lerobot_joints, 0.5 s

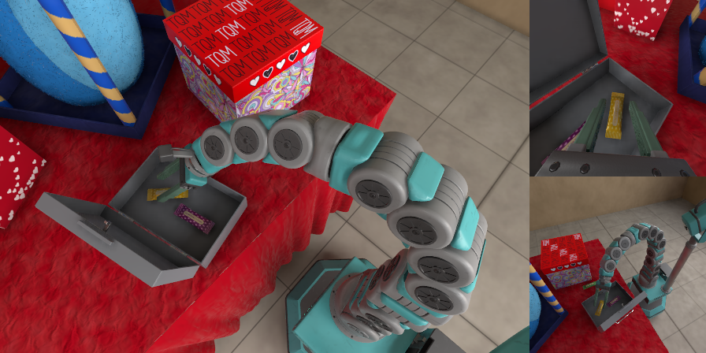R joints -9 0 7 25 23 16 122, 567 179 49, 47 53 -70, 77 -63 4, 42. Torso joints 182. Camera 195 231 708, 31 -31 -90, -72 -69 -1
{"j1.pos": -9.0, "j2.pos": 0.1, "j3.pos": 6.6, "j4.pos": 25.1, "j5.pos": 22.9, "j6.pos": 15.6, "j7.pos": 122.3, "grip.pos": 53, "t1.pos": 182.2}

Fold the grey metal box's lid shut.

{"j1.pos": -14.8, "j2.pos": -0.6, "j3.pos": 10.2, "j4.pos": 24.1, "j5.pos": 8.4, "j6.pos": 15.8, "j7.pos": 128.6, "grip.pos": 49, "t1.pos": 181.1}
